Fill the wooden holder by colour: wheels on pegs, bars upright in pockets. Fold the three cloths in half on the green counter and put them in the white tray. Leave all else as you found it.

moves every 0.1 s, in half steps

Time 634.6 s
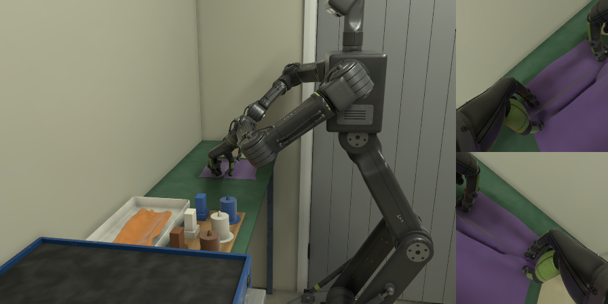C516 R498631674498600495401499516017t515522624i524552626m506557625r490540566l479539559e572549721 L487633627501600505595501470030t515492624i523449626m506443625r490460566l479461559e518584540

R500506498i500495498m500496500 Li500504499m500504501
Ri500496499m500496500 L504508496t501487500i499503499m500502499
Rm500496501 Lt502472496i497509496m499509496r500500498l500500498
Rt501517497i498496499m500495498r500500499l500500499 Lt503459489i495516492m499516491r500500497
Rt502532491i496490495m499489493r500500497l500500497 L502506496t504456486i494517491m499517491l501500497
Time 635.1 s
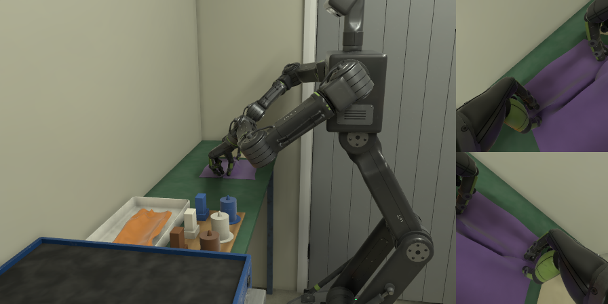C516 R497631674498600495401499516011t515523624i524547624m506552625r490540566l479539559e571549721 L488633627502600504595500470002t515473623i521459622m505453621r490460564l478461558e519585540

Rt504541484i494484492m498483489 Li496511493m499512494r500500497
Ri494483491r500500497 Lt503468487m500510496r500500497l501499498
Rt505536484m499486493r500500497l501501498 Lt504467486i495512493m499511495l500500498
Rt505537484i494483491m498486493l501501498 L500502498t504466486m498512494r500500497l500500498
Rt505538483m498486492r500500497l501501498 Lm498513494l500500498
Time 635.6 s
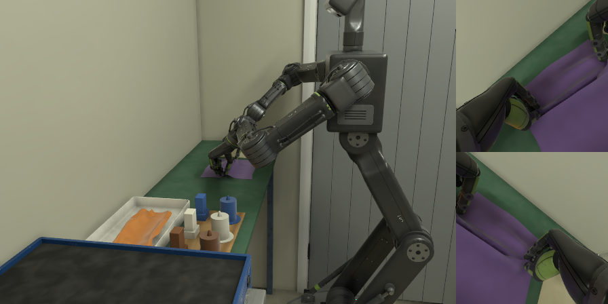C516 R498631674499600494401500516002t515529623i523547624m506547623r490540561l479540555e571549721 L487633627502600505595500470000t516471623i522457623m505458621r490460560l479460555e519585540

Rt505539483m498485492r500500497l500500498 Lt503465485m498513493r500499497l500499498
Rm498485491l500500498 Lt503464484l500499498
Rt505539482i493482490r500501497l500500498 Lr500499498l500499498
Rt507538482m497484490l500501498 Lt504463484
Lr499499499l500499499
